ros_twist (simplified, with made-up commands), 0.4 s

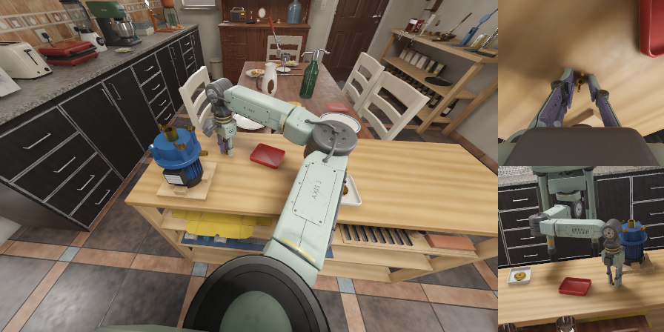R 755 144 20, 0 0 -100, -68 -73 0, 26. Base. Head 5 47. Camera 236 7 489, 68 6 -73, 9 -100 0

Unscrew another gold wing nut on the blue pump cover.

twist: {linear: {x: 0.000, y: 0.001, z: 0.082}, angular: {x: 0.00, y: 0.00, z: 0.00}}
gripper: {position: 0.026}
cmd_vel: {linear: {x: 0.000, y: 0.000}, angular: {z: 0.000}}
head: {pan: 0.00, tilt: 0.00}
